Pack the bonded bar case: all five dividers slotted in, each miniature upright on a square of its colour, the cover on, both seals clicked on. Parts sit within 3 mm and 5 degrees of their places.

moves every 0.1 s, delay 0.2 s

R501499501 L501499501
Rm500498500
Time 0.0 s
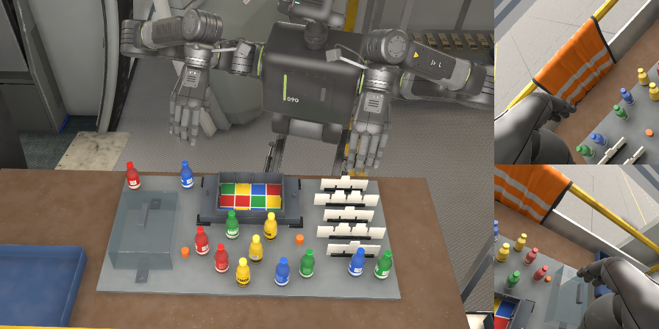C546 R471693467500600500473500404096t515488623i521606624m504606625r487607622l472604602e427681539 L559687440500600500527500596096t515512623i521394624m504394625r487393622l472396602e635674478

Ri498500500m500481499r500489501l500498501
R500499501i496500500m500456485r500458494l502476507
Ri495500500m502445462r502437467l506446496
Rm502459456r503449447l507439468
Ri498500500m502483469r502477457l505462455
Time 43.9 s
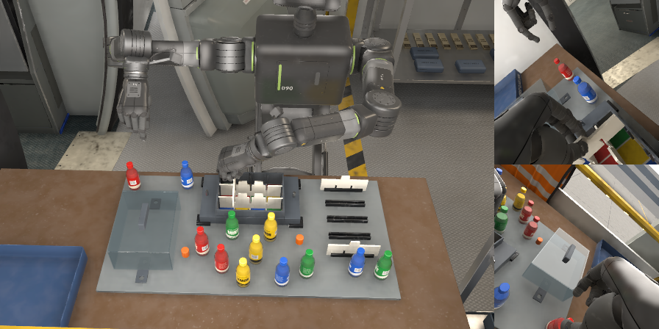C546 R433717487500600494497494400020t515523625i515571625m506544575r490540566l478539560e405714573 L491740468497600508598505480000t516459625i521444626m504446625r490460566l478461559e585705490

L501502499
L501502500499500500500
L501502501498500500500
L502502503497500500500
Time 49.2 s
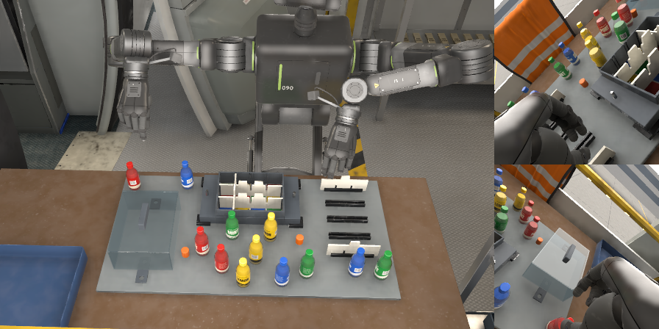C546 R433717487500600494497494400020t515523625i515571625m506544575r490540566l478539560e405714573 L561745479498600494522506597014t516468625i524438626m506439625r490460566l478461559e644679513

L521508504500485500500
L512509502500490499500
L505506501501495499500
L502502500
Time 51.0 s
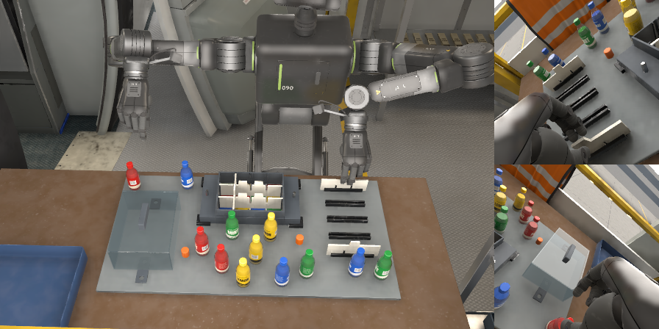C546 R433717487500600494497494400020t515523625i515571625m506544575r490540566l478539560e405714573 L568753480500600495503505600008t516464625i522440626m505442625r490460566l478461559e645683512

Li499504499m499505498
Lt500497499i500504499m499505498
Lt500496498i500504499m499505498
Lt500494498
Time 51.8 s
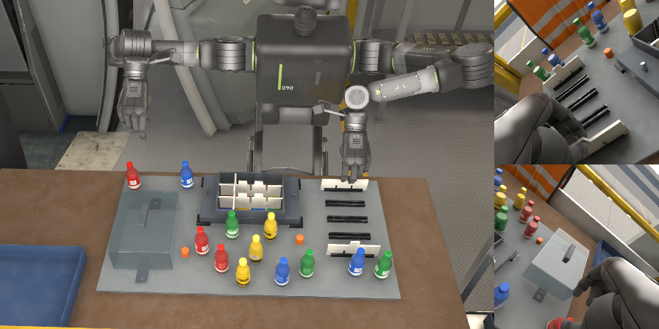C546 R433717487500600494497494400020t515523625i515571625m506544575r490540566l478539560e405714573 L568753480500600495503505600000t515461624i521445625m503446624r490460566l478461559e645683512

hold
L501492500
L499483500
L489472498499500500500e490482503
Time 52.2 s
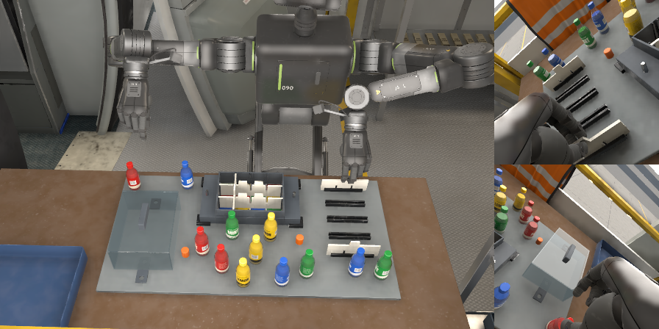C546 R433717487500600494497494400020t515523625i515571625m506544575r490540566l478539560e405714573 L568753480500600495503505600000t515460624i521445626m504445625r490460566l478461559e645683512

L479466497499502500500e483477501
L474470496500509500500t499498499i501501499m501502499e486483500
L477481496501516501500m501504498e496496500
L479489496501520501500t499496498i501502499m501505497
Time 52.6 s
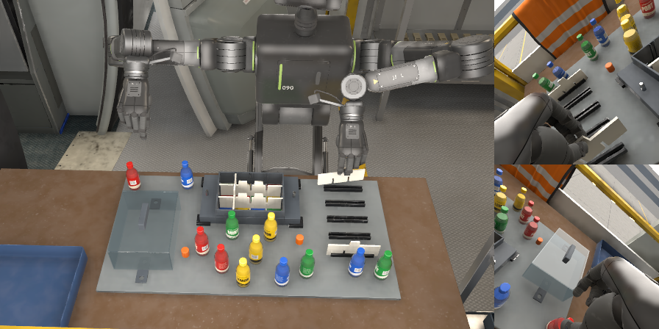C546 R432717488500600494497494400020t515523625i515571625m506544575r490540566l478539560e405714573 L561741478500600494508506600000t515460624i521444626m504446625r490460566l478461559e641676513

L480491495501521501500t499494497i500506498m501506497
L479492496501521501500t499492497
L477492496501521501500t499490496i499506497m500505497
L477493496501521501500
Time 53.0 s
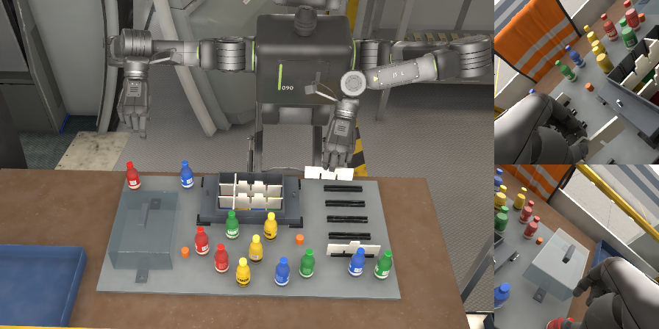C546 R433717487500600494497494400020t515523625i515571625m506544575r490540566l478539560e405714573 L552738476498600496535504594000t515462624i522446625m505448624r490460566l478461559e640677512

L477493496500521501500
L478494496500521501500e492505492
L478494496501521501500e489504491
L477495496501521501500
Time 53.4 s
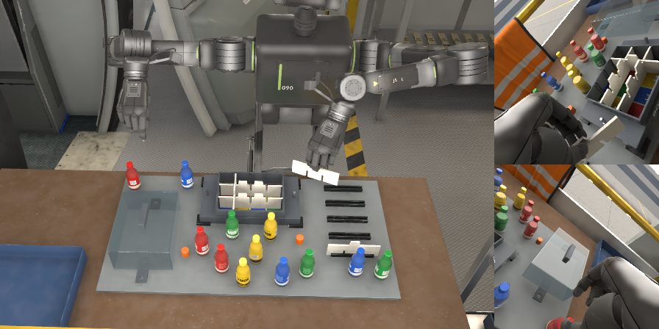C546 R432717487500600494497494400020t515523625i515571625m506544575r490540566l478539560e405714573 L543735475497600498560504580000t515461624i521445625m505448623r490460566l478461559e638680508

L477495495501521501500
L476495496501521501500
L477495496501521501500
L477495496500521501500
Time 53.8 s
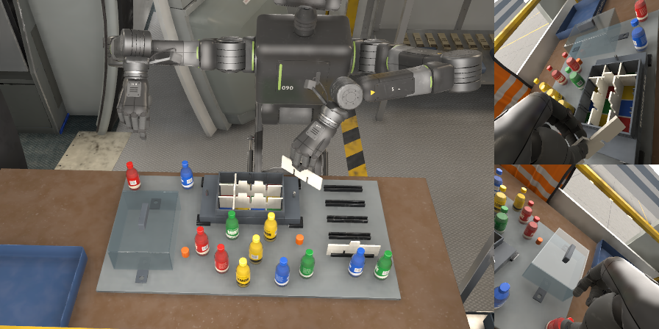C546 R433717487500600494497494400020t515523625i515571625m506544575r490540566l478539560e405714573 L532733473496600502582503557000t515461624i521445624m505448623r490460566l478461559e632683503

L477495496500521501500
L477495496500521501500
L477495496501521500500
L477495496501521500500
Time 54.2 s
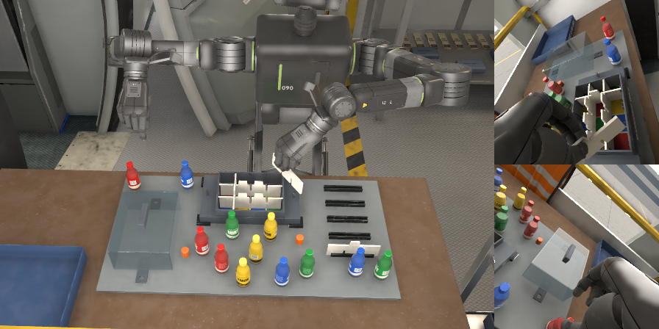C546 R433717487500600494497494400020t515523625i515571625m506544575r490540566l478539560e405714573 L523732471496600503594503535000t515461624i521445624m505448623r490460566l478461559e624690497

L477496496501521501500e469513488
L477497496500521501500
L476498496500521501500
L474501496500519501500
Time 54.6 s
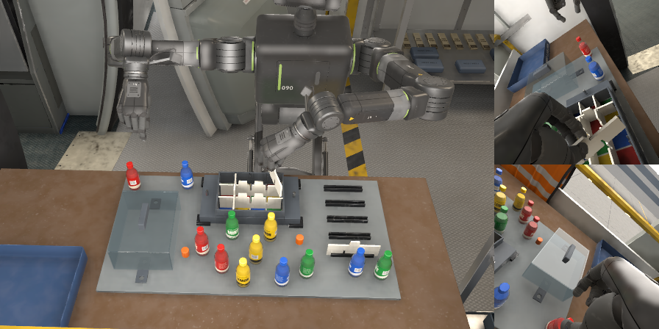C546 R433717487500600494497494400020t515523625i515571625m506544575r490540566l478539560e405713573 L513731469497600506600503503000t515461624i521445624m505448623r490460566l478461559e612695492

L474504496500516501500
L479509497500510500500
L486512498
L494510500
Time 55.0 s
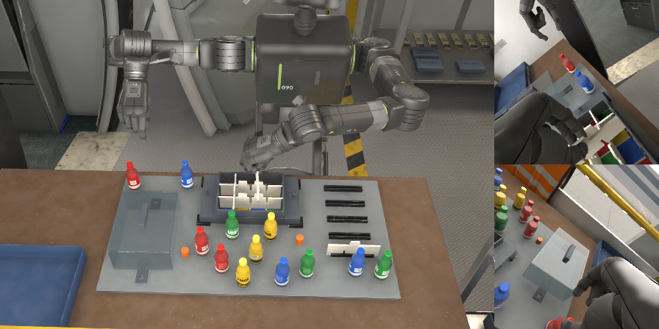C546 R432717487500600495497495400020t515523625i515571625m506544575r490540566l478539560e405713573 L504733468497600507599504485000t515461624i521445624m505448623r490460566l478461559e598700490

hold
hold
hold
hold
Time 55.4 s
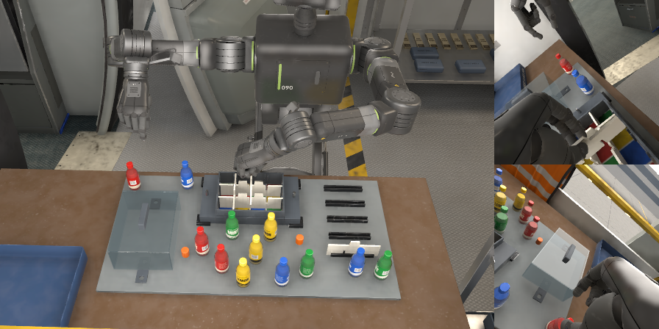C546 R433717487500600494497494400020t515523625i515571625m506544575r490540566l478539560e405713573 L502735467498600507599503485000t515461624i521445624m505448623r490460566l478461559e596702489

L500499501502501499500
L499500501504502499500
L499503501
L500507500
L501509501
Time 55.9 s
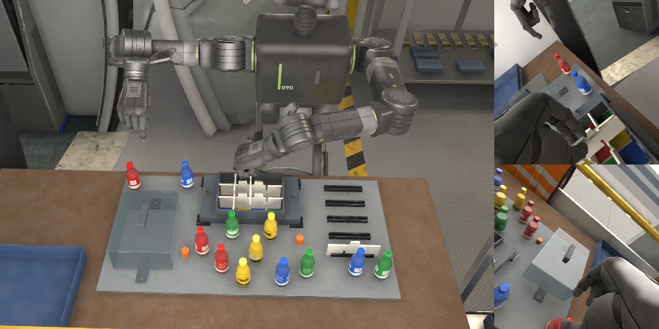C546 R432717487500600494497494400020t515523625i515571625m506544575r490540566l478539560e405713573 L501736467499599511599503483000t515461624i521445624m505448623r490460566l478461559e594703489

L502509501
L501507501e498500499
L501505501
L501502500
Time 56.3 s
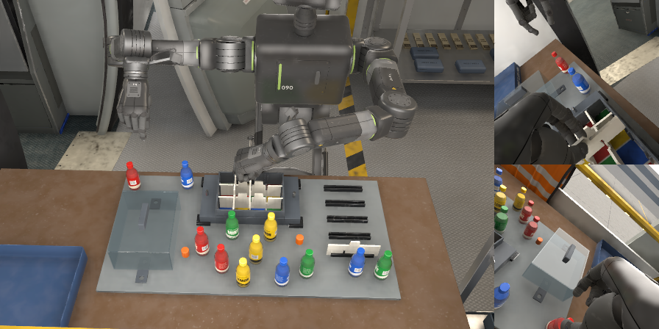C546 R433717487500600494497494400020t515523625i515571625m506544575r490540566l478539560e405713573 L501740467499599511598503483000t515461624i521445624m505448623r490460566l478461559e594705489

L501501499
L501501499499500500500
L501502502498500500500
L502502503497500500500
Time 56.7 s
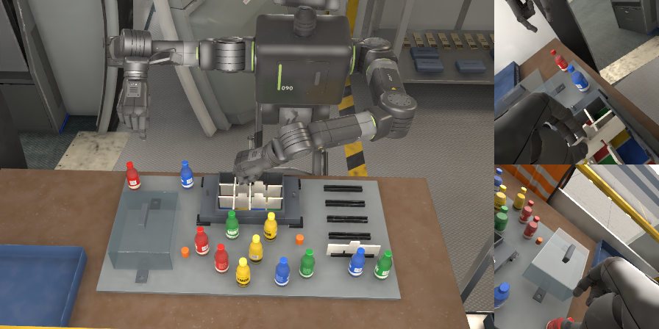C546 R433717487500600494497494400020t515523625i515571625m506544575r490540566l478539560e405714573 L501741467499599511599503483000t515461624i521445624m505448623r490460566l478461559e594705489

L502502503496500500500
L501502504496500500500
L501502505496500500500
L501501504497500500500
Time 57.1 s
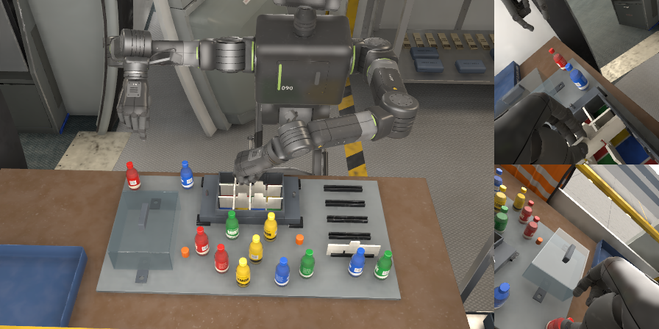C546 R433717487500600494497494400020t515523625i515571625m506544575r490540566l478539560e405714573 L501743468499600505599502483000t515461624i521445624m505448623r490460566l478461559e596705489

hold
hold
hold
L501502501
L501507501
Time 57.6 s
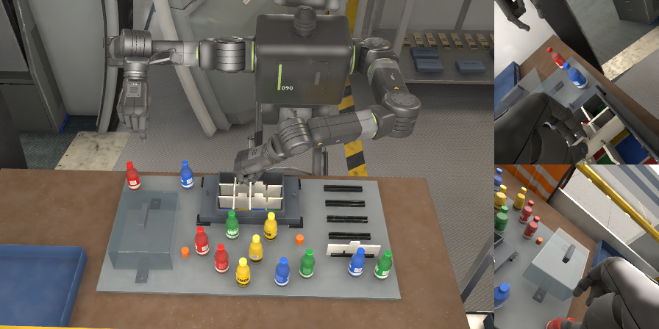C546 R433717487500600494497494400020t515523625i515571625m506544575r490540566l478539560e405714573 L501743468499600503599501483000t515461624i521445624m505448623r490460566l478461559e597704489

L501515501
L501519501
L501519501
L501514501
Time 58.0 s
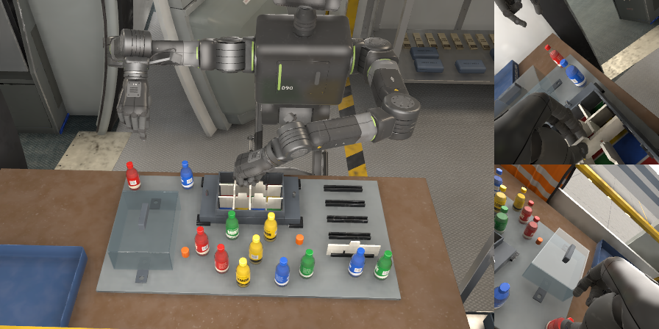C546 R433717487500600494497494400020t515523625i515571625m506544575r490540566l478539560e405714573 L501748468499600504599501483000t515461624i521445624m505448623r490460566l478461559e597707489

L501508501
hold
hold
hold
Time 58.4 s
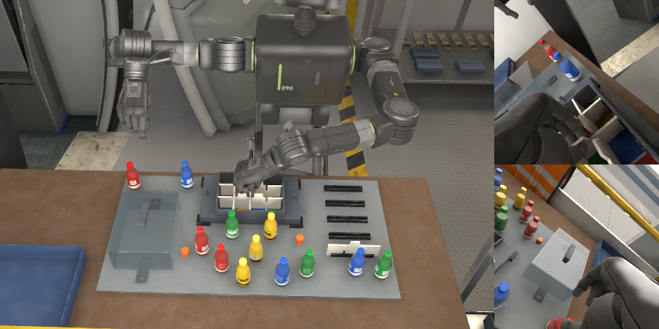C546 R433717487500600494497494400020t515523625i515571625m506544575r490540566l478539560e405713573 L501752468499600503599501483000t515461624i521445624m505448623r490460566l478461559e597710488

L501500501500501500500t499498500i500502500m500500501
L501499501500502500500t500499500i500501500m500500501
L501499501500501500500t500501500i500499500m500499500
L501499501500499500500m500499499
L501498501t500501499i500498499m500498499
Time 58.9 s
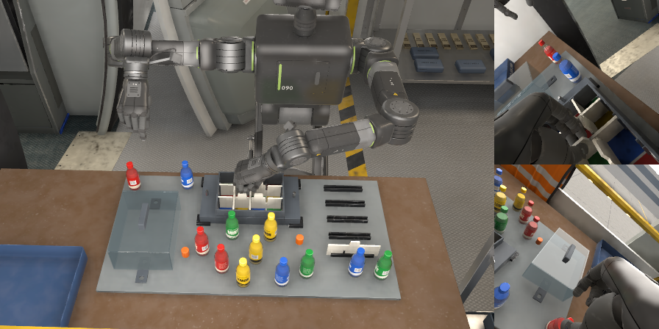C546 R433717487500600494497494400020t515523625i515571625m506544575r490540566l478539560e405714573 L501752468499600503598501481002t515462624i521445625m505447624r490460566l478461559e597710488

L501495501t500502500i500497500m500497500
L501490501500498500500t500503500e500491501
L502484500499496501500t500503500m500497500e502487501
L507479498498491502500t500503500i501498500m501496501e512483502
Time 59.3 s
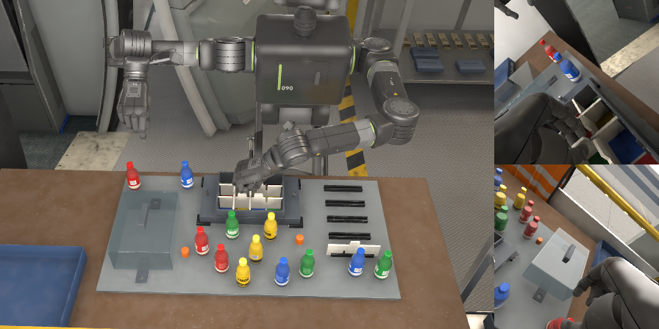C546 R433717487500600494497494400020t515523625i515571625m506544575r490540566l478539560e405714573 L501751468499600504599501483007t515464624i521442625m505444623r490460566l478461559e597709488

L513476494498486503500i502497500m501496501
L520479490498481503500t500502501i502498501m501497502
L525483486497480503500i501498501m501498501
L528490484497480502500
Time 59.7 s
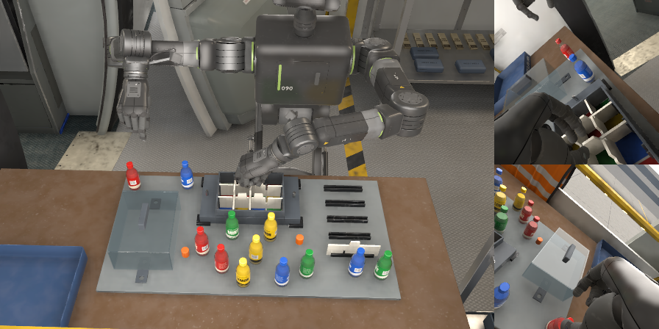C546 R433717487500600494497494400020t515523625i515571625m506544575r490540566l478539560e405714573 L505743465496600501600504501013t515467624i523439625m506440625r490460566l478461559e605702490

L529494483497480503500
L529497483497480503500e528484510
L530498483497480503500e527484511
L530500484497480502500
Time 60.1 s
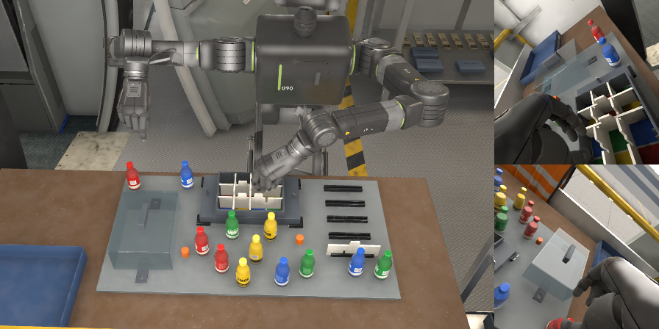C546 R433717487500600494497494400020t515523625i515571625m506544575r490540566l478539560e405714573 L516741458493600495596509528015t515468625i523438626m506439625r490460566l478461559e617696493

L530502484497480503500
L529502483497480503500
L529503483497480503500
L528504484497480502500
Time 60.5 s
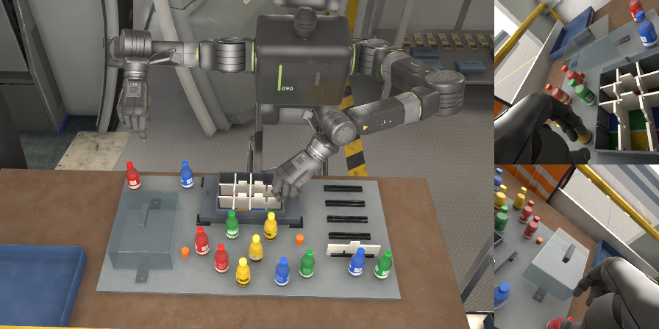C546 R433717487500600494497494400020t515523625i515571625m506544575r490540566l478539560e405714573 L529741450491599488583514555015t515468625i523438626m506439625r490460566l478461559e626692497

L529504484497480503500
L528504484497480503500
L529505483498480503500
L528505484498480503500e508500504
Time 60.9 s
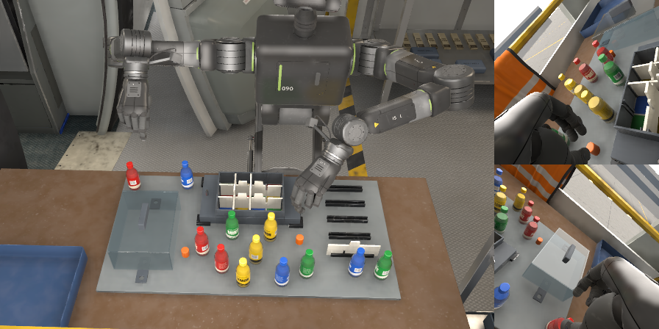C546 R433717487500600494497494400020t515523625i515571625m506544575r490540566l478539560e405714573 L538743444491598482567519572015t515468625i523438626m506439625r490460566l478461559e632691500

L529506483497480503500
L528504484497480502500
L529506484497479502500
L528505483497479503500
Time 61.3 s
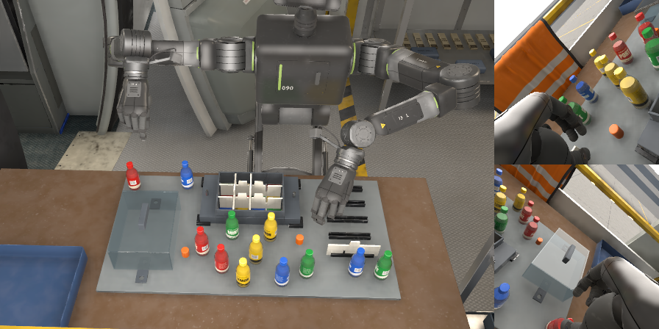C546 R433717487500600494497494400020t515523625i515571625m506544575r490540566l478539560e405714573 L549745437493597477544524586015t515468625i523438626m506439625r490460566l478461559e636692501

L528505483497480503500
L528504484497481503500
L526504485497482502500e500503499
L521503488498485502500
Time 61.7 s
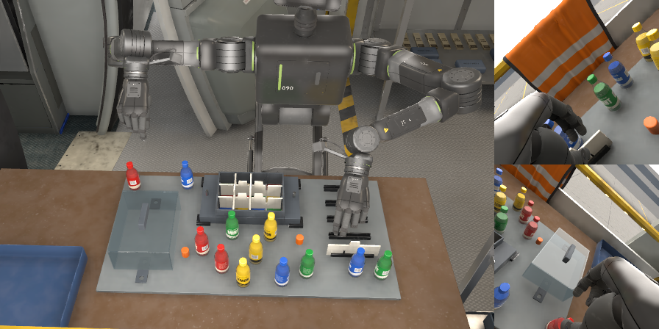C546 R433717487500600494497495400020t515523625i515571625m506544575r490540566l478539560e405714573 L560748430496596472518529594015t515468625i523438626m506439625r490460566l478461559e638696501

L514502492499490501500
L507500497499495500500
L503500500
hold
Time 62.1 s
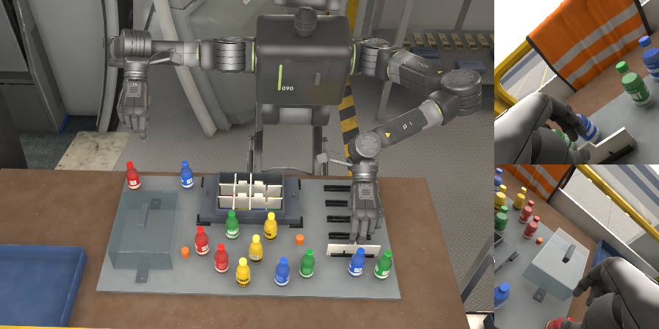C546 R432717487500600494497494400020t515523625i515571625m506544575r490540566l478539560e405714573 L566749426499595469503531595015t515468625i523438626m506439625r490460566l478461559e638696501

L501499501500500500500
hold
L501501501
L501506500
L501510500
L501512500
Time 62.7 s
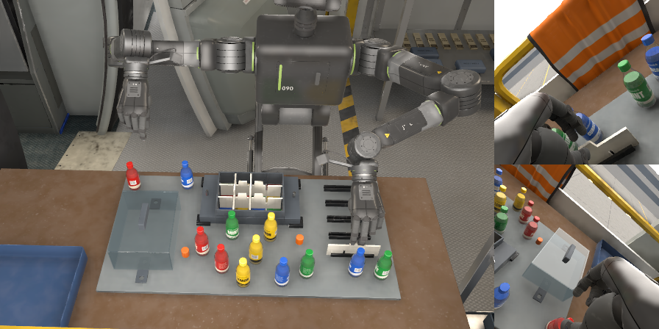C546 R433717487500600494497494400020t515523625i515571625m506544575r490540566l478539560e405714573 L566750426499595469503531595015t515468625i523438626m506439625r490460566l478461559e637697501

L501509501
hold
hold
hold
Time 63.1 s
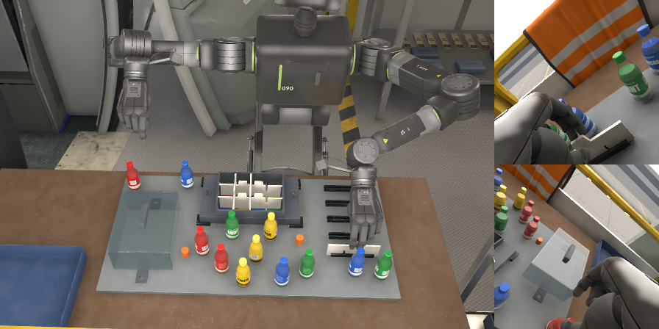C546 R433717487500600494497494400020t515523625i515571625m506544575r490540566l478539560e405714573 L566754426499595469503531595015t515468625i523438626m506439625r490460566l478461559e637699500

Lt500494500i498503500m499503500
hold
Lt501493499m499504500
Lt501495499i500503500m499504499
Li500503499m499504499
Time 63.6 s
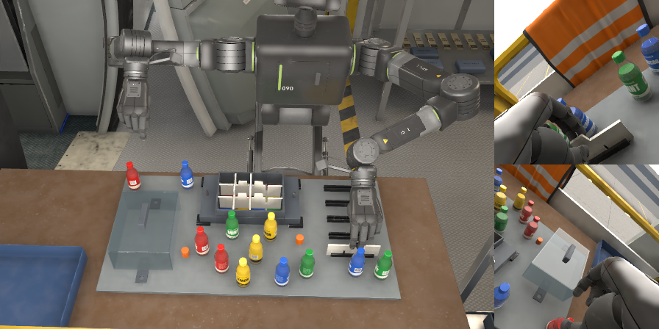C546 R433717487500600494497494400020t515523625i515571625m506544575r490540566l478539560e405714573 L566754426499595469503531595007t515463625i521441626m505442625r490460566l478461559e637699500

Lt500497499i500504499m499505498
Lt500496499i499504499
Lt500493499m499505499
Lt500491498
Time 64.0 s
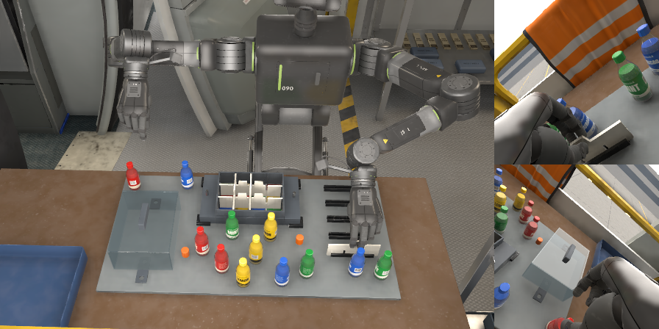C546 R433717487500600494497494400020t515523625i515571625m506544575r490540566l478539560e405714573 L566754426499595469503531595002t515461624i521444625m504445625r490460566l478461559e637699500

Lt501490497i500503499m500505498
Lt500491497m501506497
Lt500492497i501504499
hold
L501495501
L501488501500501500500
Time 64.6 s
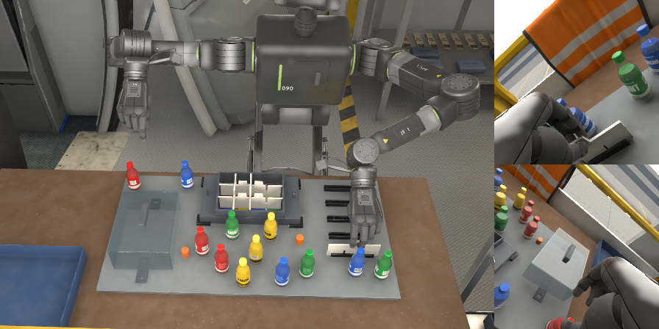C546 R433717487500600494497494400020t515523625i515571625m506544575r490540566l478539560e405714573 L566754426499595469503531595000t515460624i522445625m503445625r490460566l478461559e637699500

L500481502500504500500
L497477504501510499500e507486508
L492477508502516499500e507486508
L486478511503519498500e504486508
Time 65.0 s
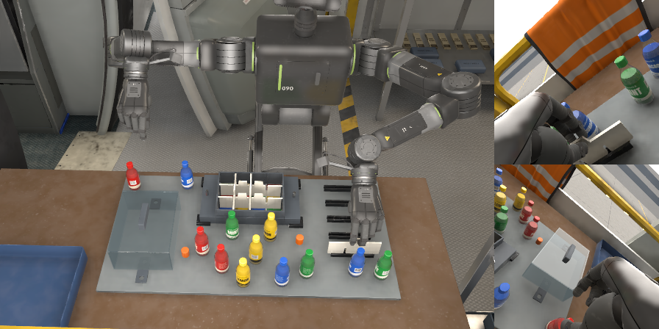C546 R433717487500600494497494400020t515523625i515571625m506544575r490540566l478539560e405714573 L566749426498595469506531595000t515460624i522445625m503446625r490460566l478461559e639696502

L483484515503520498500e504490506
L480485516503521498500
L479489518503521498500
L478491518503520498500
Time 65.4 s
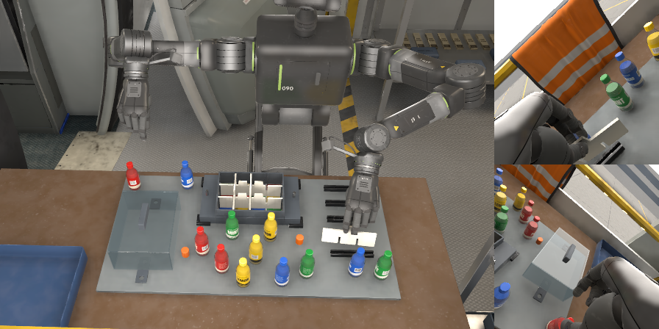C546 R433717487500600494497494400020t515523625i515571625m506544575r490540566l478539560e405714573 L560742430494596474531527591000t515460624i522445625m503446624r490460566l478461559e640692504

L477493519503520498500
L478493518503521498500
L478495518503521498500
L478496518503521498500
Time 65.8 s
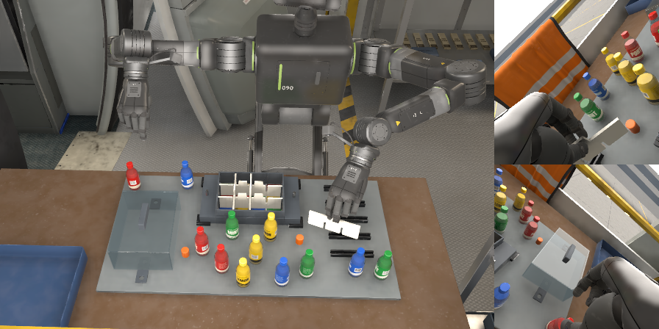C546 R432717487500600494497494400020t515523625i515571625m506544575r490540566l478539560e405714573 L550739439490598481559521578000t515460624i522445625m503446624r490460566l478461559e639690504

L477496519503521498500
L478496518503520498500
L478497519503520498500e486504490
L477497519503520498500
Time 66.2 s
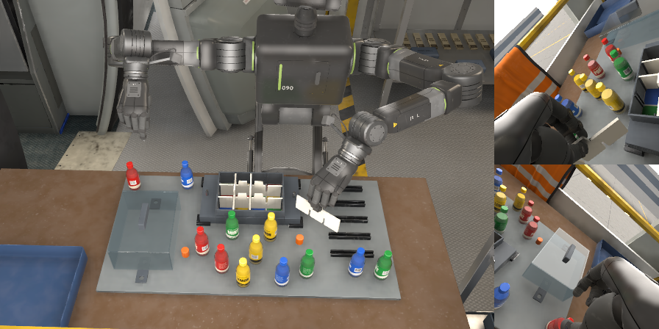C546 R433717487500600494497494400020t515523625i515571625m506544575r490540566l478539560e405714573 L542738445489599487577516562000t515460624i522445625m503446624r490460566l478461559e635692501

L477497519503521498500
L477497518503521498500
L477497518503521498500
L477497518503520497500
